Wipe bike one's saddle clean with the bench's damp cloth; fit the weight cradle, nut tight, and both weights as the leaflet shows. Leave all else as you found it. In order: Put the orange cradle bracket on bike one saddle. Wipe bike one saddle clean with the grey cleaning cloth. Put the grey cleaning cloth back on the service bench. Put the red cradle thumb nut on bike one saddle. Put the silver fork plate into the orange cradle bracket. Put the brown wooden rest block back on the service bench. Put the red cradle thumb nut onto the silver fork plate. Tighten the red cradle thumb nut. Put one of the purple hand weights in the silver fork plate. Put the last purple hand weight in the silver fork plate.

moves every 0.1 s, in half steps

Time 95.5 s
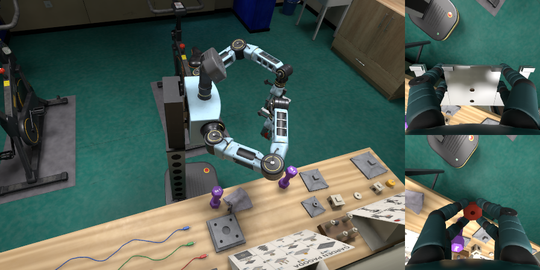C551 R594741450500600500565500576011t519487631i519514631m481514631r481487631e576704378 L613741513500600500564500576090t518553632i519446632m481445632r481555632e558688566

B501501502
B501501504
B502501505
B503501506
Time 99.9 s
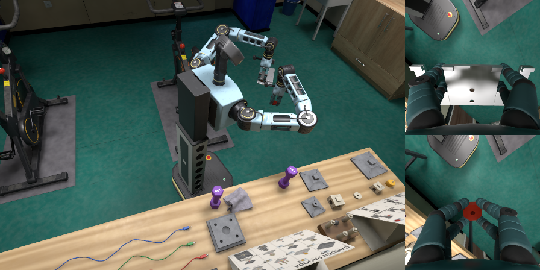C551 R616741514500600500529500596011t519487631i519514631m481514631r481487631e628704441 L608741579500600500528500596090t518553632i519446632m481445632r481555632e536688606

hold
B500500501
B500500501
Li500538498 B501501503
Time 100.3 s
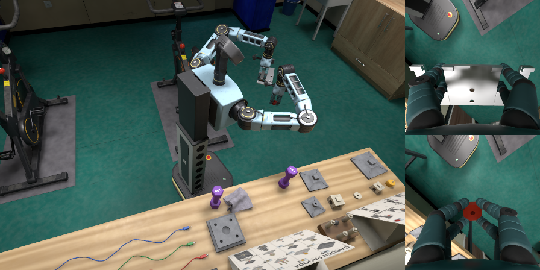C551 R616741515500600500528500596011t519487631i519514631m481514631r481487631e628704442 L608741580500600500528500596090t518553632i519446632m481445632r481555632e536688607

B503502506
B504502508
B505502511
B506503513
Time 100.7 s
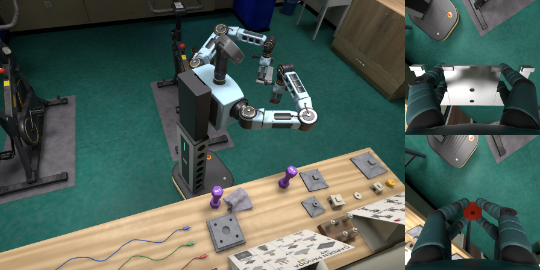C551 R616741519500600500526500596011t519487631i519514631m481514631r481487631e630704446 L607741584500600500526500597090t518553632i519446632m481445632r481555632e534688609

B507504515
B508504516
B508504517
B508504517
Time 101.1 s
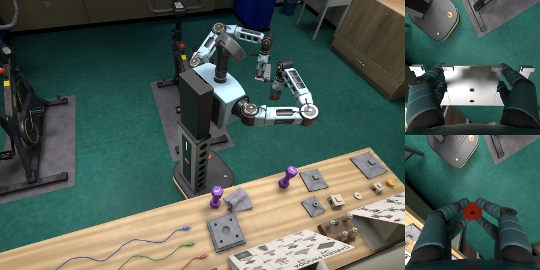C551 R617741526500600500522500598011t519487631i519514631m481514631r481487631e634704454 L605741591500600500521500598090t518553632i519446632m481445632r481555632e531688612

B508505517
B508505517
B507504516
B507503515
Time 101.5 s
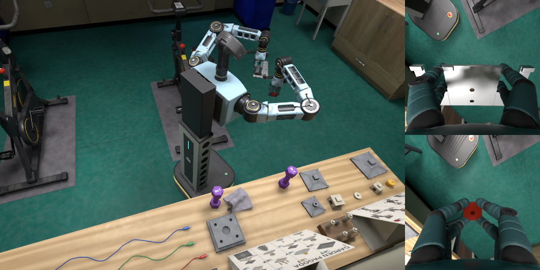C551 R617741535500600500517500599011t519487631i519514631m481514631r481487631e638704463 L602741598500600500517500599090t518553632i519446632m481445632r481555632e527688616

B506503513
B505503511
B504502508
B503501505
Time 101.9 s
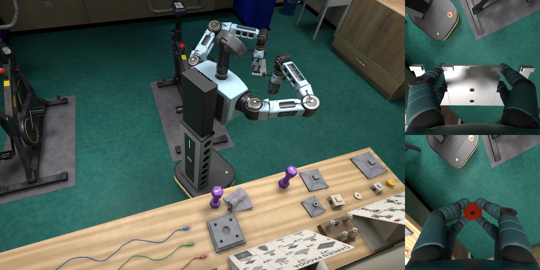C551 R617741540500600500514500599011t519487631i519514631m481514631r481487631e640704469 L600741603500600500514500599090t518553632i519446632m481445632r481555632e524688619

B501501503
B501501503
B503502507
B506503512
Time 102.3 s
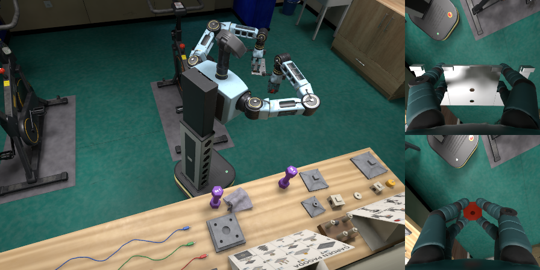C551 R617741541500600501513499599011t519487631i519514631m481514631r481487631e641704471 L599740604500600500512500599090t518553632i519446632m481445632r481555632e523688620

B508504517
B510505522
B511506525
B512507527
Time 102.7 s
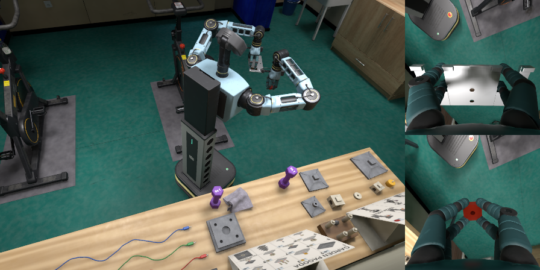C551 R616741552500600500507500600011t519487631i519514631m481514631r481487631e644704483 L594741613500600500506500600090t518553632i519446632m481445632r481555632e518688624

B512507526
B512506525
B511506523
B509505519
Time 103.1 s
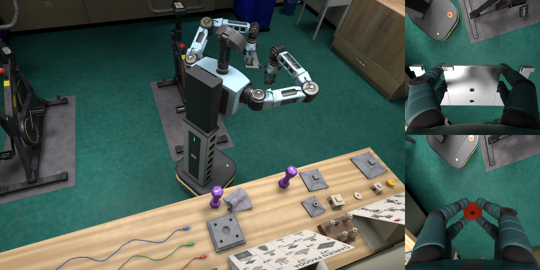C551 R615741562500600500500500600011t519487631i519514631m481514631r481487631e647704497 L589741622500600500500500600090t518553632i519446632m481445632r481555632e511688628

B507504514
B504502508
B502499505
B501494511
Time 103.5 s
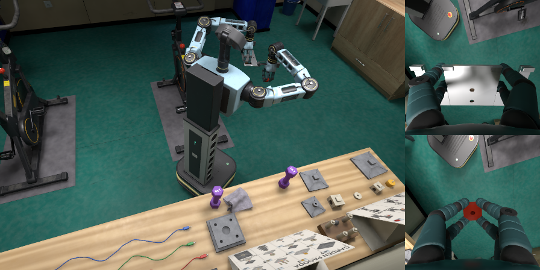C551 R614741568500600500497500600011t519487631i519514631m481514631r481487631e649704502 L586741628500600500496500600090t518553632i519446632m481445632r481555632e509688630

B503488524
B505480538
B507473551
B509468562
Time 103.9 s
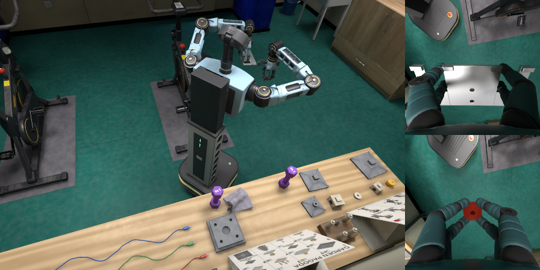C551 R615741574500600500487500599011t519487631i519514631m481514631r481487631e656704512 L581741630500600500486500599090t518553632i519446632m481445632r481555632e505688624

B511464570
B512461575
B512460578
B512460578
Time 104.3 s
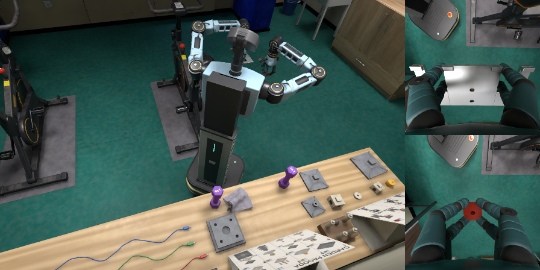C551 R617741585500600500466500594011t519487631i519514631m481514631r481487631e670704534 L572741633500600500466500594090t518553632i519446632m481445632r481555632e498688612

B512462574
B511465568
B509470559
B507475548
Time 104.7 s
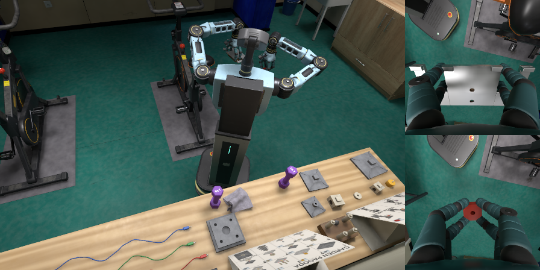C551 R616741597500600500448500586011t519487631i519514631m481514631r481487631e678704556 L563741635500600500448500585090t518553632i519446632m481445632r481555632e494688599

B505482535
B502489521
hold
B500499502
